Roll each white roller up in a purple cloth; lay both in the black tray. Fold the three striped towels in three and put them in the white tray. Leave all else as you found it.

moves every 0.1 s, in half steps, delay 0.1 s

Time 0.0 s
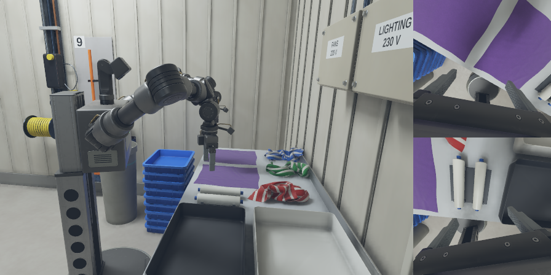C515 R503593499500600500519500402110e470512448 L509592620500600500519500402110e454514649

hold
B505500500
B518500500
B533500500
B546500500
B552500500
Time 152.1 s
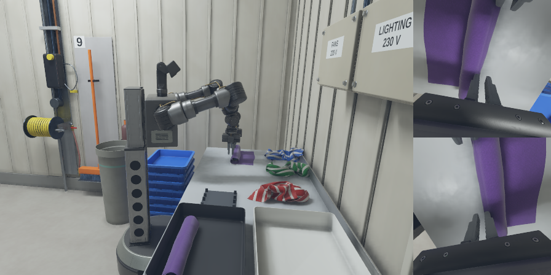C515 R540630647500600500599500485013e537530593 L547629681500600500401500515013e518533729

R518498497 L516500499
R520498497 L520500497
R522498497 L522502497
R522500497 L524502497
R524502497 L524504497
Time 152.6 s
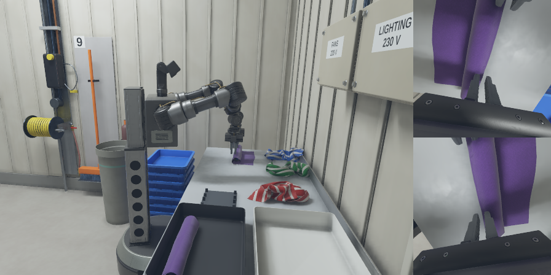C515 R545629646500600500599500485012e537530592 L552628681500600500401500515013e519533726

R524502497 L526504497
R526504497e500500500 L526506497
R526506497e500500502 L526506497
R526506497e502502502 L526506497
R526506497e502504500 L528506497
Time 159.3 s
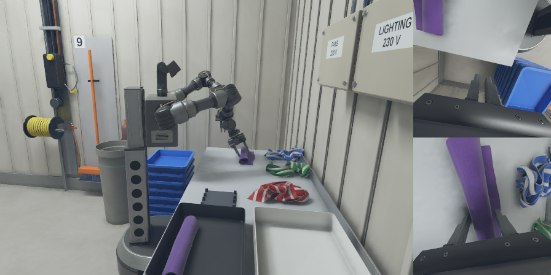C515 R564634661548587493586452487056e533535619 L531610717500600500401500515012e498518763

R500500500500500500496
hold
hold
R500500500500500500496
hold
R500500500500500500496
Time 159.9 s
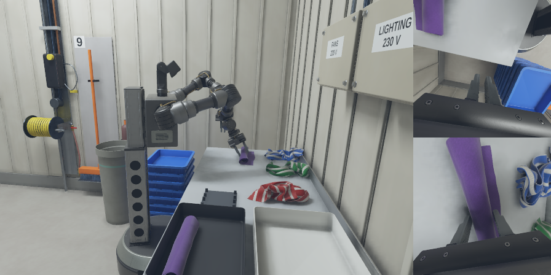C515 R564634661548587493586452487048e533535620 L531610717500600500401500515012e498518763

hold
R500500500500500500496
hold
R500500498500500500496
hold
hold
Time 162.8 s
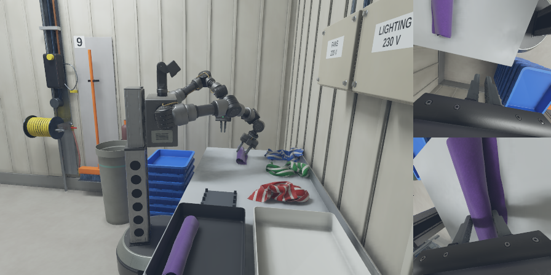C515 R557634662449586508585551488044e535551624 L531611717500600500401500515012e498518763

hold
hold
hold
R500500500500500500510
hold
hold
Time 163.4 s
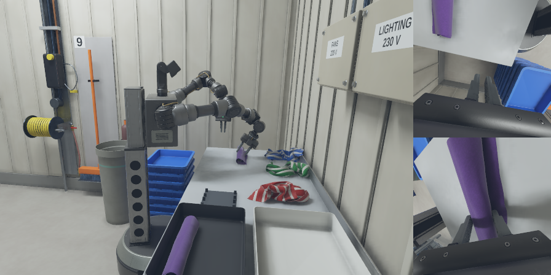C515 R557634662449586508585551488049e535551624 L531611717500600500401500515012e498518763

R500500500
R500502500498500492500
R500502500497500482500
R500502498495500476500
R500500498495500472500
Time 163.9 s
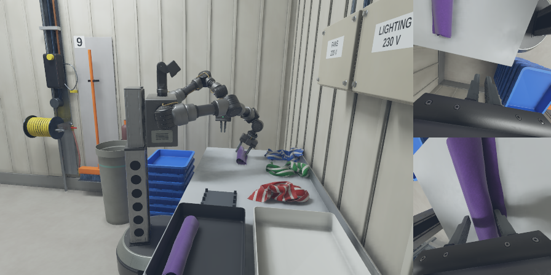C515 R557635662458591506590542487054e536548619 L531611717500600500401500515012e498518764

R500500500495500468500
R502498500495500464500
R502498500495500462500
R500498500493500462500
R500498500493500462500
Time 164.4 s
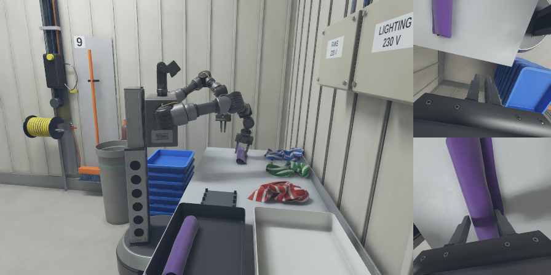C515 R557635662488599502598512486054e538542609 L531610717500600500401500515012e498518764

R502498500493500460500
R502500500495500460500
R500500500495500462500
R500500500493500464500
R502500500493500464500
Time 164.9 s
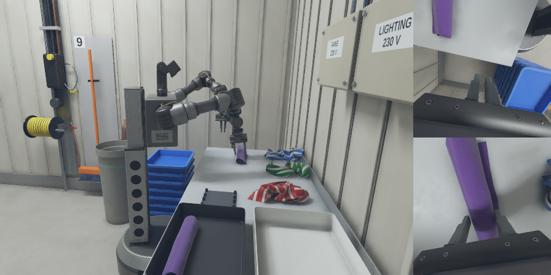C515 R558634662523597497596477486054e537538611 L531610717500600500401500515012e498518763

R500500500495500466500
R500498498495500470500
R500500500495500474500
R500500500495500476500e485494539
R500500500
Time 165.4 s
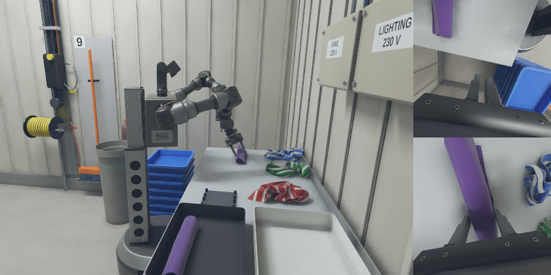C515 R558635662547588493587452487054e534537620 L531610717500600500401500515012e498518763

hold
R500500498500500500500
hold
hold
hold
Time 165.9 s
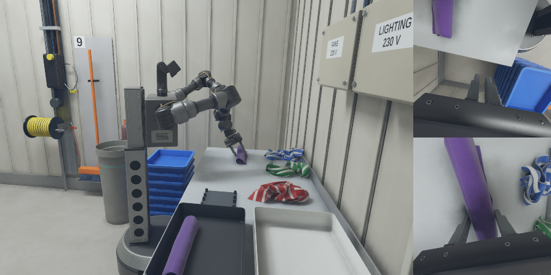C515 R558634662549587493586450487054e533537621 L531611717500600500401500515012e498518763

R500500500500500500496
R500500500
hold
R500500500500500500496
hold
R500500500500500500496
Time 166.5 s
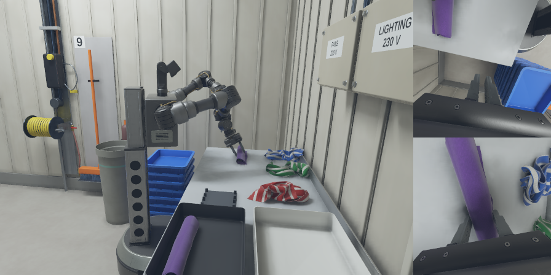C515 R558634662549587493586450487046e533537621 L531611717500600500401500515012e498518763

hold
R500498500500500500496
hold
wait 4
R498500500502500508500
R498500500503500518500
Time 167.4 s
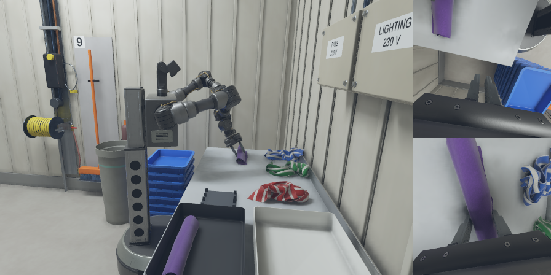C515 R558634662548588493587452487045e534537620 L531611717500600500401500515012e498518763

R498498500503500526500
R496498500505500528500
R496498500505500530500
R496498502507500534500
R496498500507500536500
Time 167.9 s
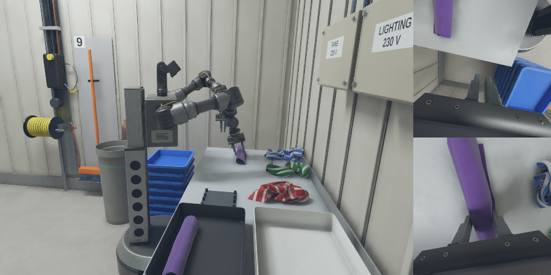C515 R557634662523597497596477486044e537538611 L531610717500600500401500515012e498518764

R496498500507500538500
R496498502505500538500
R498498502505500538500
R496498502507500538500
R496498500507500538500
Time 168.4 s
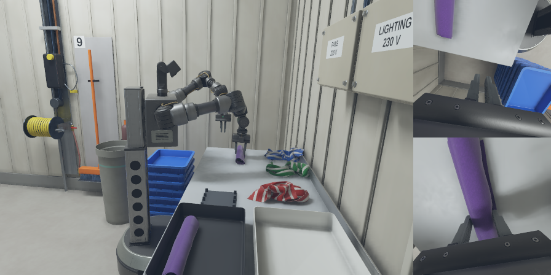C515 R556634662488599502598512486044e539543609 L531611717500600500401500515012e498518763

R496498498505500536500
R496498498505500534500
R496498502505500534500
R498498502505500532500
R498498502503500526500e484518553
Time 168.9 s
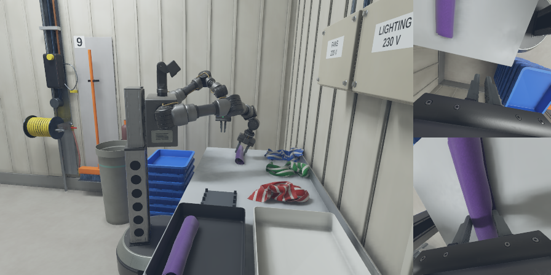C515 R555634662458590506590543487044e537550619 L531611717500600500401500515012e498518763

R498498500503500520500
R498496500502500512500
R498498500
hold
hold
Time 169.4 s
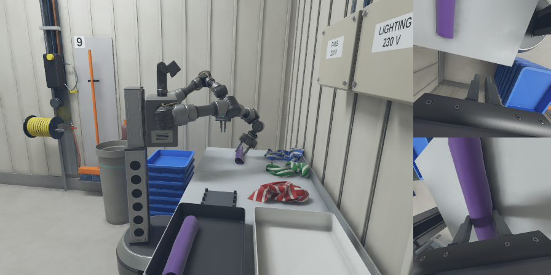C515 R555634663450586507585551487044e535552624 L531610717500600500401500515012e498518763

hold
R498490498500500500504
R498482498
R496468498
R494460498500500498500
R492458498500500496500
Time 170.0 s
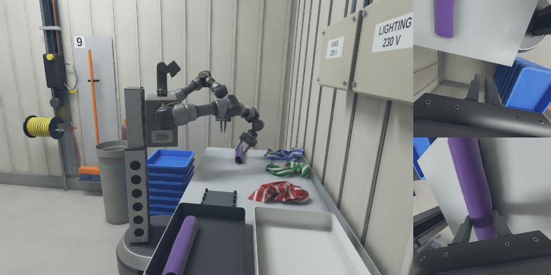C515 R555630662450586508585551487044e535547622 L531611717500600500401500515012e498518763

R492460496498500496500
R488464492498500494500
R486466488498500492500e506458454
R481468481498500492500
R477468475498500490500
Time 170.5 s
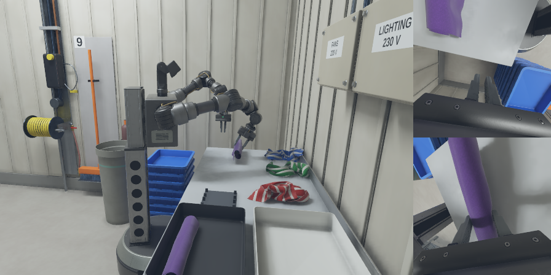C515 R552621660455589506588545487044e536538612 L531611717500600500401500515012e498518763

R473468469498500486500
R471468465499500484500e503460422
R471472463498500486500e494454432
R471474465498500488500
R473478469498500488500
